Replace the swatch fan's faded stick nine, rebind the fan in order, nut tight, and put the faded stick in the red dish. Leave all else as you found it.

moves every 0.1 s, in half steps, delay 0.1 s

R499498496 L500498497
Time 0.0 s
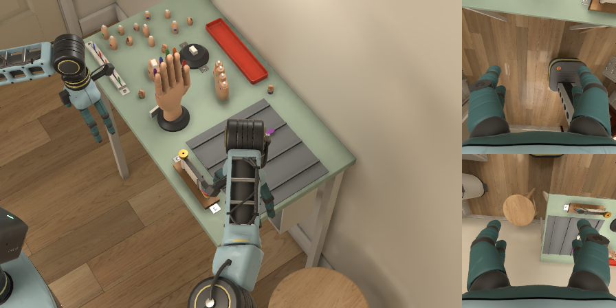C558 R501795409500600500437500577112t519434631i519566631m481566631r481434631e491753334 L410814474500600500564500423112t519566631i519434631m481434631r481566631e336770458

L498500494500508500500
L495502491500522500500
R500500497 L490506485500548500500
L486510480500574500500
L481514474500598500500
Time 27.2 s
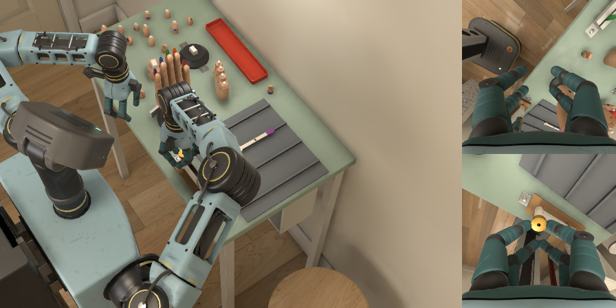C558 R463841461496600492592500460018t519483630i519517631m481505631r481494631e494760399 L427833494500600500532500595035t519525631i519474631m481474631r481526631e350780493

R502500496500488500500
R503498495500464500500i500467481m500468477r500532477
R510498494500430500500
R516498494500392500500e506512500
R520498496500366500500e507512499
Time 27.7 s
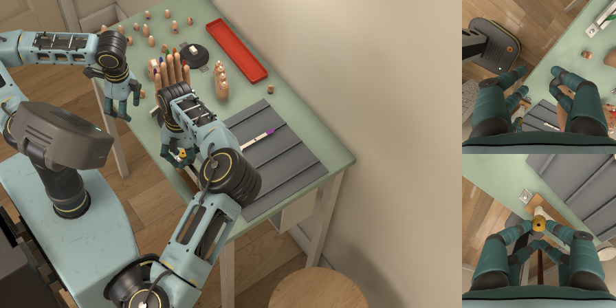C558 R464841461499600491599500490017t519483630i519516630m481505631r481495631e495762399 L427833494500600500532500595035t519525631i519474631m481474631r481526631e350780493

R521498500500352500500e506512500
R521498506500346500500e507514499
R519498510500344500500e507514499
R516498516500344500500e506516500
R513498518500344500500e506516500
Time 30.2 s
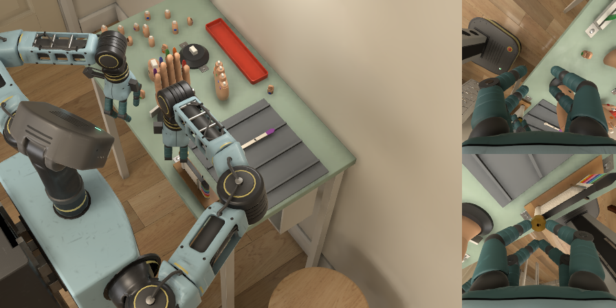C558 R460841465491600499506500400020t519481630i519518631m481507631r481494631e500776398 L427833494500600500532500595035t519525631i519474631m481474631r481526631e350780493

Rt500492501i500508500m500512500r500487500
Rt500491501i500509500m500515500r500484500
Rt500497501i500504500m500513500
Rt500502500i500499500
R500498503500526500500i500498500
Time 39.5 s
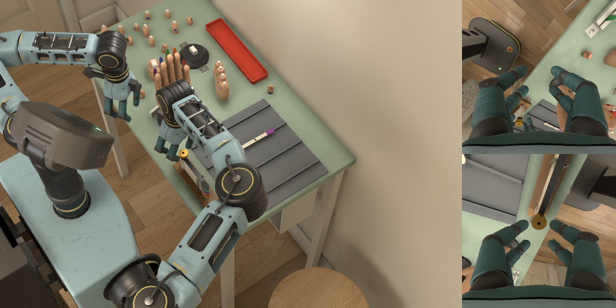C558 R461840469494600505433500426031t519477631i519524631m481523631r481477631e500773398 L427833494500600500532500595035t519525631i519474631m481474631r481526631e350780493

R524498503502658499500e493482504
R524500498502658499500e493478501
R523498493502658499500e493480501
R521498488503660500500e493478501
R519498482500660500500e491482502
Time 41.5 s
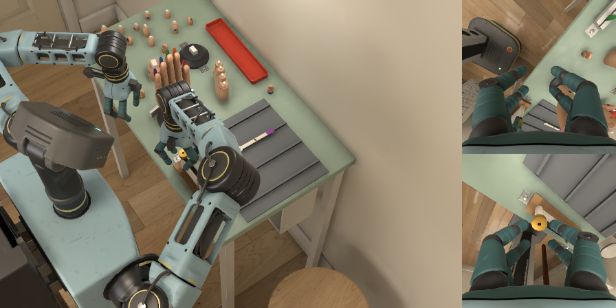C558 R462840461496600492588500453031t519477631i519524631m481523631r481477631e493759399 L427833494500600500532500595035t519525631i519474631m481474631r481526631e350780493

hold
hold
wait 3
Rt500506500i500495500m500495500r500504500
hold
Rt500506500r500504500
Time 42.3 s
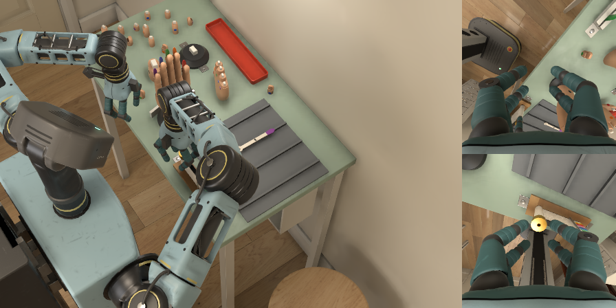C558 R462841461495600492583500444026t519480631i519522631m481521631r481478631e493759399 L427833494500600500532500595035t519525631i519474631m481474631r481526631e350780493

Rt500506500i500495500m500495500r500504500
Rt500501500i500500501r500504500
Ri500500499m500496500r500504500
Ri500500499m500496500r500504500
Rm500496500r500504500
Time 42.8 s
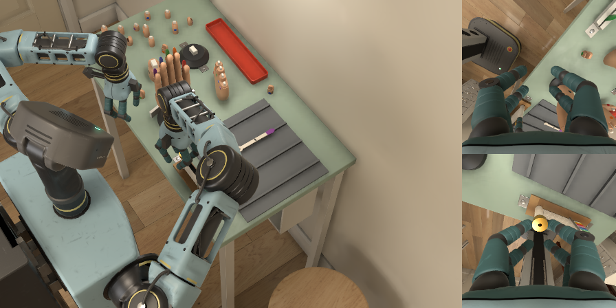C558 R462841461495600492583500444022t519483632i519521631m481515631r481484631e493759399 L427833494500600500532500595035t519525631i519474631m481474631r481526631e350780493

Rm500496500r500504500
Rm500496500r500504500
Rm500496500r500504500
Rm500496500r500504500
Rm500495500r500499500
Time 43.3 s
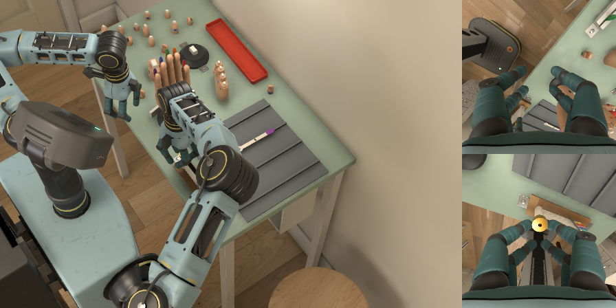C558 R462841461495600492583500444022t519483632i519521631m481510631r481489631e493759399 L427833494500600500532500595035t519525631i519474631m481474631r481526631e350780493

hold
Rt500510496i500488496m500490495r500511495
Rt500518492i500475490m500479487r500524487
Rt500523488i500466482m500472479r500532479
Rm500473480r500530480
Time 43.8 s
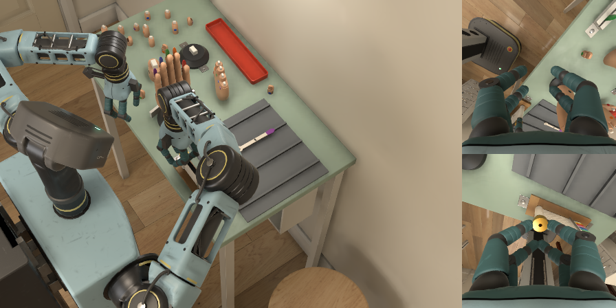C558 R462841461495600492583500444018t519485630i519519631m481504630r481493630e493759399 L427833494500600500532500595035t519525631i519474631m481474631r481526631e350780493

R499498496501488502500t500521490
R502498493501464502500
R509500492500428500500
R516500491500392500500e506514500
R520498493500364500500e506514500
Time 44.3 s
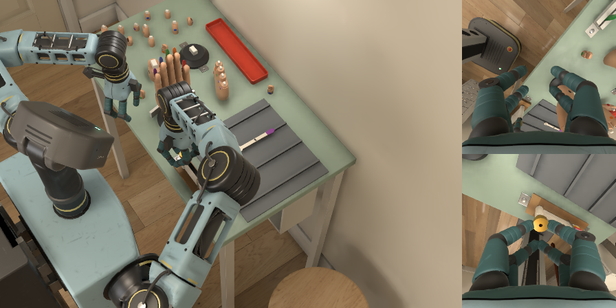C558 R463841461497600492594500465017t519486630i519519630m481503629r481494629e494761399 L427833494500600500532500595035t519525631i519474631m481474631r481526631e350780493

R521498498500350500500e507514499
R523498502500346500500e508518501
R521498509500344500500e509516498
R517498511500344500500e509516498
R513498515500342500500e506514500
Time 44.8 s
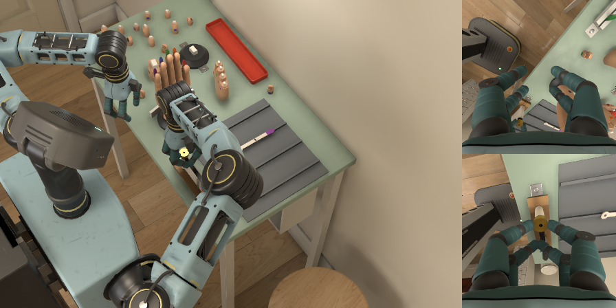C558 R468841462506600493578500562017t519486630i519519630m481503629r481494629e496763399 L427833494500600500532500595035t519525631i519474631m481474631r481526631e350780493

R510498518500342500500e506514500
R507498520500342500500e506514500
R500500521500344500500e506518500
R494500521500344500500e506518500
R490498519500344500500e507520499
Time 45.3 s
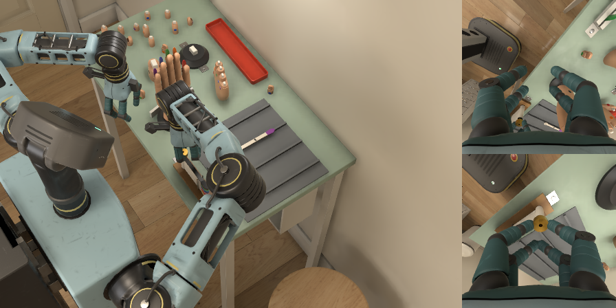C558 R469841466508600502480500598017t519486630i519519630m481503629r481494629e498766399 L427833494500600500532500595035t519525631i519474631m481474631r481526631e350780493

R486498517500342500500e506520500
R482498513500342500500e506522500
R478498508500342500500t499520491i500466481e504522502
R477498504500344500500e504518499
R476498499500344500500e503520500
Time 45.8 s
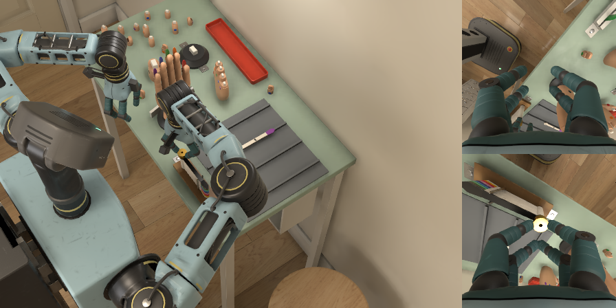C558 R466841470503600508407500537017t519486630i519519630m481503629r481494629e499769398 L427833495500600500532500595035t519525631i519474631m481474631r481526631e350780493

R476498494500344500500e503520500
R477498488500342500500e503522500
R480498483500342500500e503520500
R483498480500342500500e503518497
R488498479500358500500e502514499
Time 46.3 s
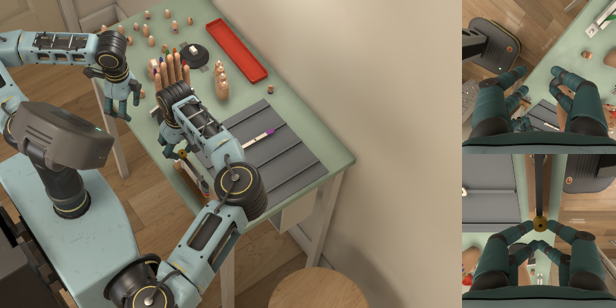C558 R461840468494600505432500427017t518486630i519519630m481503629r481494629e500774398 L427833495500600500532500595035t519525631i519474631m481474631r481526631e350780493

R492500481501384502500e500512503
R497500484500420500500t500511496i500482493m500486492r500516492
R499500490500456500500t500501500i500501500m500501500r500501500
R500500494500480500500t500498500i500502500m500502500r500498500
Rt500496500i500504500m500504500r500496500
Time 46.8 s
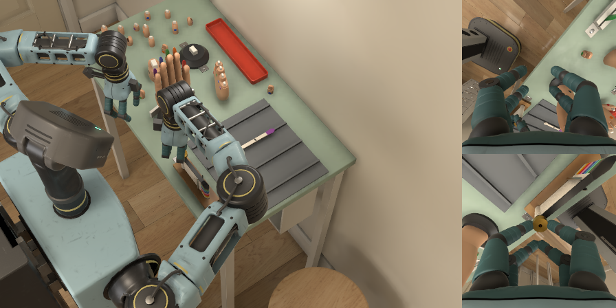C558 R460841466492600501491500400019t518485631i519521631m481505630r481493630e500775398 L427833494500600500532500595035t519525631i519474631m481474631r481526631e350780493

Rt500491500i500507500m500513500r500487500
Rt500490500i500508500m500515501r500487501
Rt500495500i500503500m500513501r500489501
Rt500500501i500497501m500508501
R500496500500526500500i500496500r500497500
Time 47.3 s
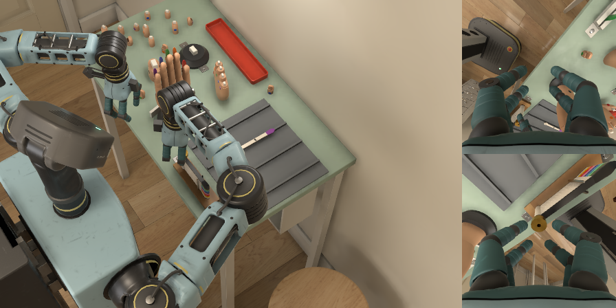C558 R460841466491600500493500400036t518475631i519528631m481519631r481480631e500776398 L427833494500600500532500595035t519525631i519474631m481474631r481526631e350780493

R502492509500574500500r500498500
R504490515500618500500m500502500e496482501
R510492518502646499500i500499500
R513494515502654499500m500501500
R519496510502658499500
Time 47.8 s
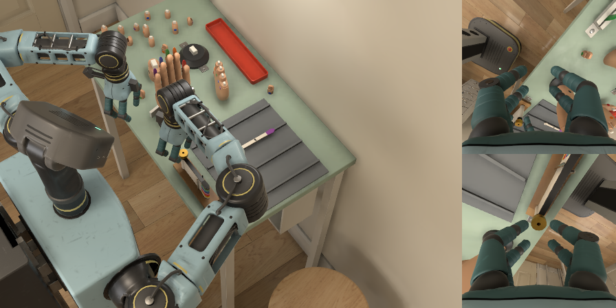C558 R461840468493600505445500417031t518477632i519524631m481523631r481477631e500774398 L427833494500600500532500595035t519525631i519474631m481474631r481526631e350780493

R521498506501658502500e494480502
R525498502501658502500e493478504
R524498498500658500500e490478503
R522498492500658500500e490480503
R520500486500658500500e491482502
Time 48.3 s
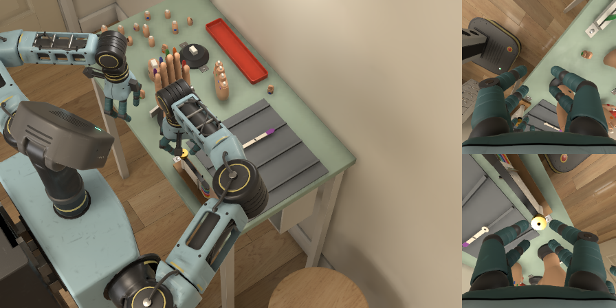C558 R465839470501600509401500511030t518477632i519523631m481523631r481477631e499769398 L427833494500600500532500595035t519525631i519474631m481474631r481526631e350780493

R519498482502658499500e491482502
R515498477502658499500e493484501
R511498475500658500500e490484503
R505498475500656500500e490486503
R501500473500658500500e490486503
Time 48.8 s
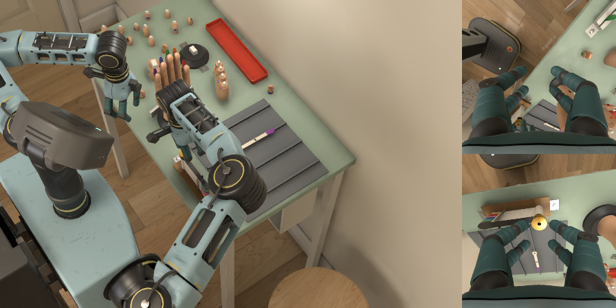C558 R469839467508600503465500594030t518477632i519523631m481523631r481477631e498766398 L427833494500600500532500595035t519525631i519474631m481474631r481526631e350780493

R494498474500658500500e490486503
R489500475500658500500e491488502
R485498479502658499500e491488502
R482498481502658499500e490488503
R478498487500658500500e488486502
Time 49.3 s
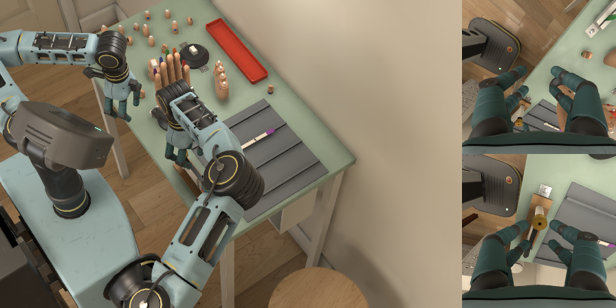C558 R468839462506600494568500573030t518477632i519523631m481523631r481477631e496763399 L427833494500600500532500595035t519525631i519474631m481474631r481526631e350780493

R477498491500656500500e488486502
R476500497500656500500e487486503
R476506502500658500500e485488504
R481508505500632500500
R487506503500586500500
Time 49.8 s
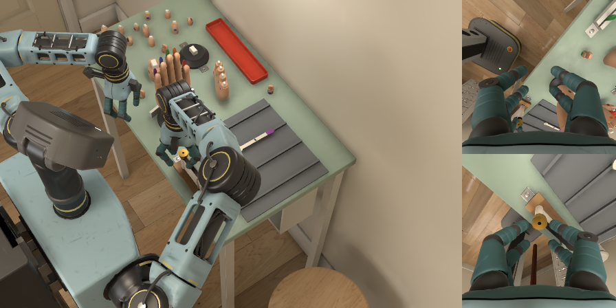C558 R463840461498600492596500473030t518477632i519523631m481523631r481477631e494759399 L427833494500600500532500595035t519525631i519474631m481474631r481526631e350780493

hold
hold
R500498497
hold
hold
hold
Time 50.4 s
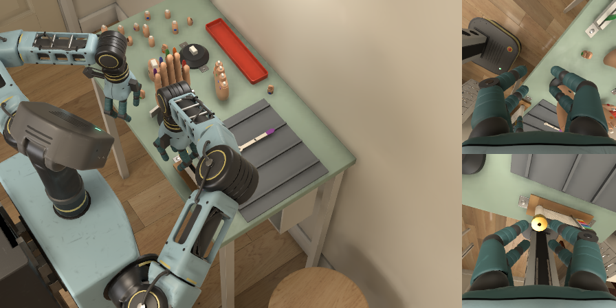C558 R462840462495600493579500439030t518477632i519523631m481523631r481477631e493759399 L427833494500600500532500595035t519525631i519474631m481474631r481526631e351780493

R502500499
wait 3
R500498497
hold
hold
Rt500506499i500495500m500495500r500505500
hold
Rt500506500i500495500m500495500
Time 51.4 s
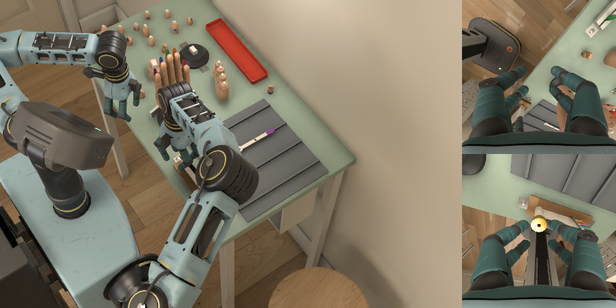C558 R462840462495600493580500439026t518480631i519521631m481521631r481479631e493759399 L427833494500600500532500595035t519525631i519474631m481474631r481526631e350780493

Rt500505500i500495500m500495500r500505500
Rt500499500i500501500m500495500
Ri500501500m500495500r500504500
Rm500495500r500504500
Rm500495500r500504500
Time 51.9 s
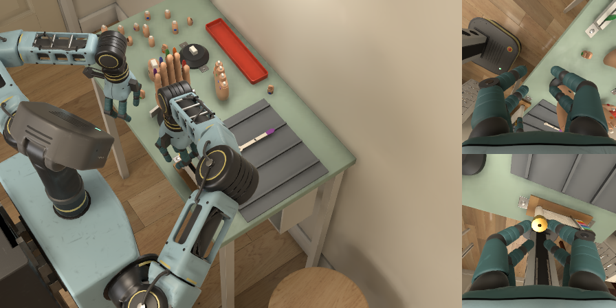C558 R462840462495600493580500439022t518482631i519520631m481515631r481484631e493759399 L427833494500600500532500595035t519525631i519474631m481474631r481526631e350780493

Ri500499500m500495500r500504500
Rm500495500r500504500
Rm500495500r500504500
Rm500495500r500504500
Rr500505500
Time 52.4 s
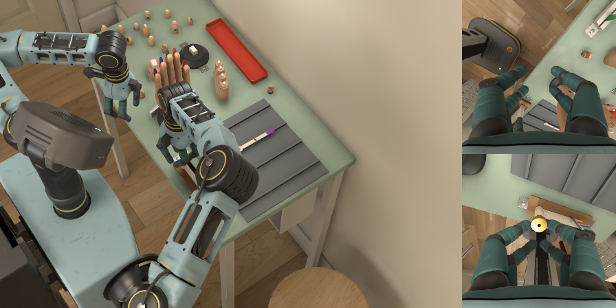C558 R462840462495600493580500439023t518481631i519520631m481507631r481490631e493759399 L427833494500600500532500595035t519525631i519474631m481474631r481526631e350780493

hold
Rt500505499i500492498m500493497r500506497
Rt500514495i500478492m500480489r500519490
Rt500521490i500468483m500470479r500529480
Rt500522489i500467481m500468477r500531478
R502498496500486500500i500467481
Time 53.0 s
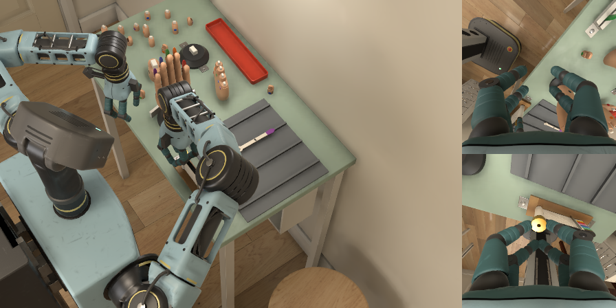C558 R462840462495600493580500439017t518484630i519517631m481504631r481494630e493759399 L427833494500600500532500595035t519525631i519474631m481474631r481526631e350780493

R505500493500464500500
R509500492500428500500
R515500490500392500500e507512499
R519498492501364502500e508514501
R523498496500350500500e510514497
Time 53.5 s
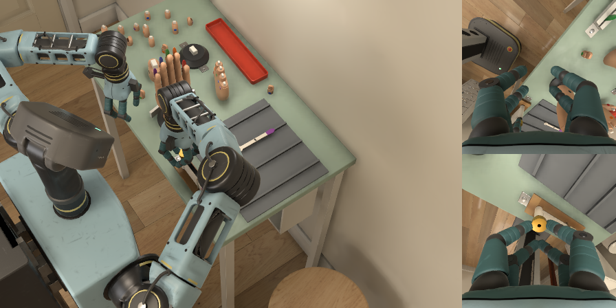C558 R464841461498600491597500477016t518484630i519517631m481504630r481494630e494761399 L427833494500600500532500595035t519525631i519474631m481474631r481526631e350780493

R523498502500346500500e509514498
R522498508500344500500e507514499
R519498510500344500500e509514498
R516498516500342500500e509516498
R511498517500342500500e508520501
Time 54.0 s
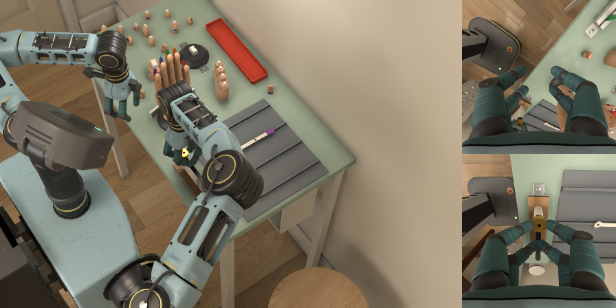C558 R468840462507600494567500574017t518484630i519517631m481504630r481494630e496764399 L427833494500600500532500595035t519525631i519474631m481474631r481526631e350780493

R507498520500342500500e506516500
R501498520500344500500e506516500
R497498521500344500500e504516502
R493498519500344500500e506518500
R486498517500342500500e506520500
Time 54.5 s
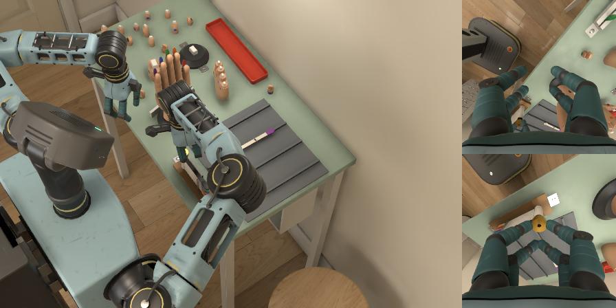C558 R469840467508600503464500593017t518484630i519517631m481504630r481494630e498767399 L427833494500600500532500595035t519525631i519474631m481474631r481526631e350780493

R482500513500342500500e506520500
R479498510500342500500e503520503
R477498504500344500500e504524502
R477498501502344499500e503522503
R478498495502344499500e503522503
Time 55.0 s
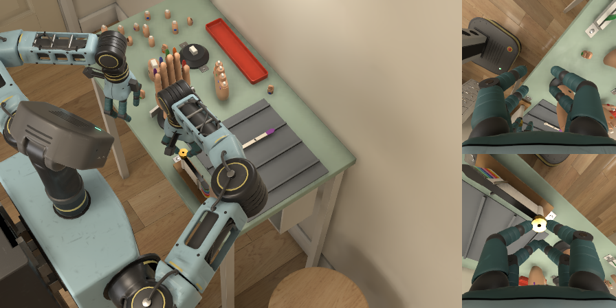C558 R466840470502600508402500522017t518484630i519517631m481504630r481494630e499770398 L427833494500600500532500595035t519525631i519474631m481474631r481526631e350780493

R478498490500342500500t500520491i500466480e503522500
R479498484500342500500e503522500
R483500480500342500500e500516503
R488500479500358500500
R493500482500382500500
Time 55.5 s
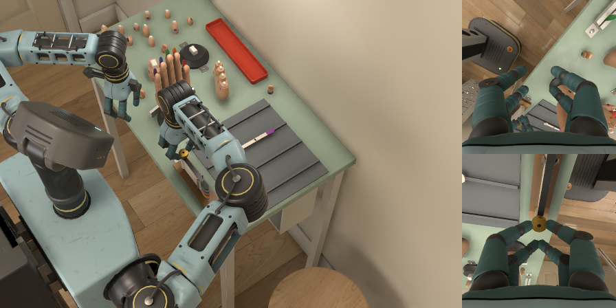C558 R461840468493600504445500417017t518484630i519517631m481504630r481494630e500774398 L427833494500600500532500595035t519525631i519474631m481474631r481526631e350780493

R496496485500420500500
R498490491500454500500
R498484494
R499482496
R500484497
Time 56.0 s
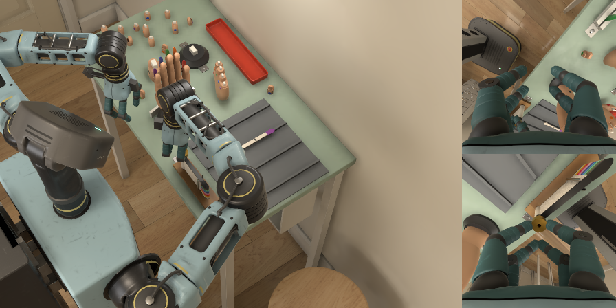C558 R460839466492600501488500401016t518484630i519517631m481504630r481494630e500775398 L427833494500600500532500595035t519525631i519474631m481474631r481526631e350780493

hold
R500494497
hold
hold
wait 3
R506498495500514500500
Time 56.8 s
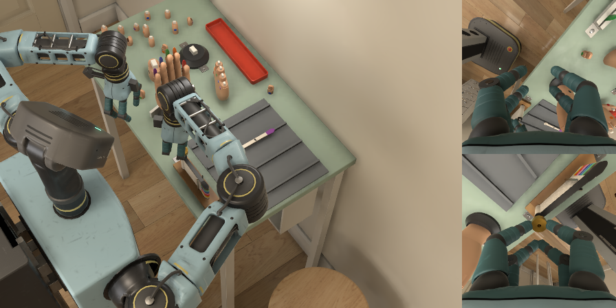C558 R460837466492600501488500401016t518484630i519517631m481504630r481494630e500774398 L427833494500600500532500595035t519525631i519474631m481474631r481526631e350780493

R513496494497532500500
R525496492496560498500e509488492
R535494489493580498500e512484490
R542494488492596496500e514484488
R545492485490604498500e515486487
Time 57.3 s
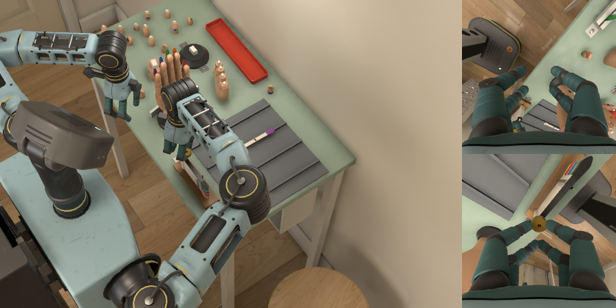C558 R464837465492600501462498407016t518484630i519517631m481504630r481494630e502773397 L427833494500600500532500595035t519525631i519474631m481474631r481526631e350780493

R547492487490608495500e514486486
R548492486490608495500e514484486
R545496485490608495500e512488487
R545498485493608495500e514486486
R545504485493608495500e512490487
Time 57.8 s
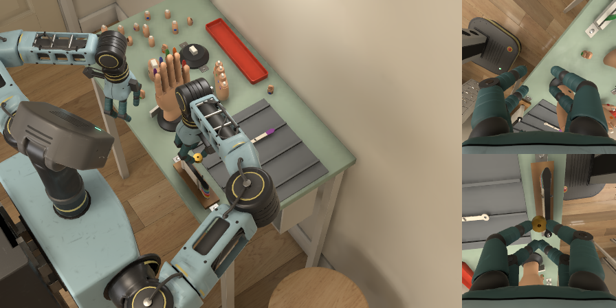C558 R474836463495600499407495464016t518484630i519517631m481504630r481494630e506769393 L427833494500600500532500595035t519525631i519474631m481474631r481526631e350780493

R548508486495608494500e512490487
R545510485495608494500e511492488
R547510487494608492500e508490488
R545510485495608494500
R545512485496608493500
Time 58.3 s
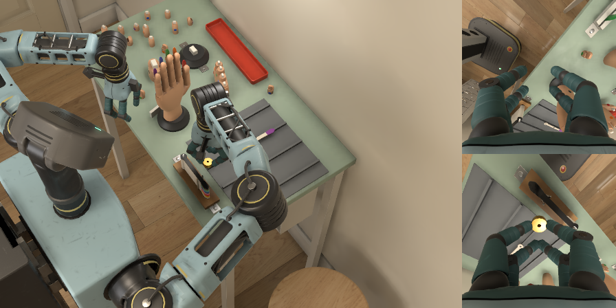C558 R483837461497600498405498531016t518484630i519517631m481504630r481494630e508768390 L427833494500600500532500595035t519525631i519474631m481474631r481526631e350780493

R545512485496608493500
R548512486498608491500e508494491
R547512487498608491500e505490490
R547510487498608491500e504488492
R545510485499608490500
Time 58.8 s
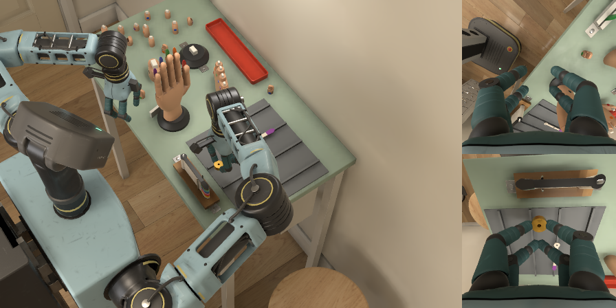C558 R493840458500600496459504591016t518484630i519517631m481504630r481494630e510766388 L427833494500600500532500595035t519525631i519474631m481474631r481526631e350780493

R547512484499608490500
R547512484499608490500
R547512487501608492500e503496495
R547512487502608490500
R547514487502606487500i499466479
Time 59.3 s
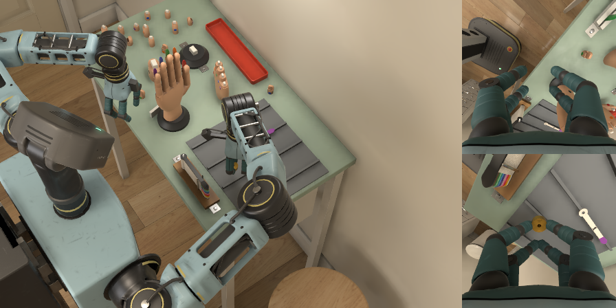C558 R503843455502600494534505594016t518484630i519517631m481504630r481494630e511765386 L427833494500600500532500595035t519525631i519474631m481474631r481526631e350780493

R541524486501596489500
R534538487502582490500
R524552491502558493500e500524506
R513558494502534496500e496528511
R505552496e493524514
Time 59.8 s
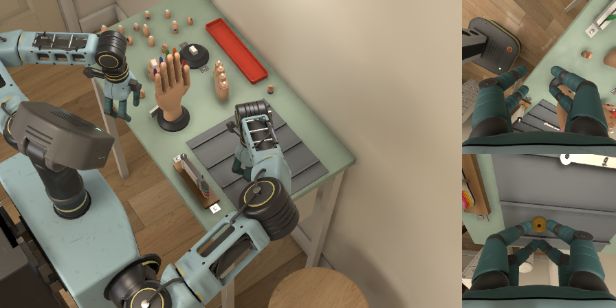C558 R510849454505600493579501561016t518484630i519517631m481504630r481494630e512767386 L427833494500600500532500595035t519525631i519474631m481474631r481526631e350780493

R500538497
hold
hold
R500502497
hold
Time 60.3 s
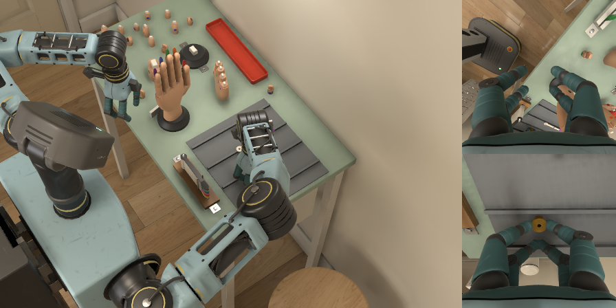C558 R510856454505600493583500556016t518484630i519517631m481504630r481494630e511770388 L427833494500600500532500595035t519525631i519474631m481474631r481526631e350780493

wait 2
Rt501515494i499473486m500476484r500524485
Rt500505499i500490497m500491496r500509496
Rt500499500i500501500m500501500r500499500
Rt500497500i500503500m500503500r500497500
Rt500496500i500505500m500505500r500495500
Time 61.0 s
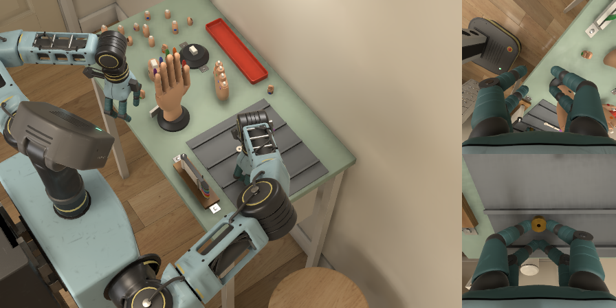C558 R510856454505600493583500556019t518482631i519518631m481505631r481493631e511770388 L427833494500600500532500595035t519525631i519474631m481474631r481526631e350780493

Rt500491500i500509500m500517500r500486500
Ri500507500r500486500
Rt500498500i500502500
R500496497t500502500m500506500
R499482498i500498500
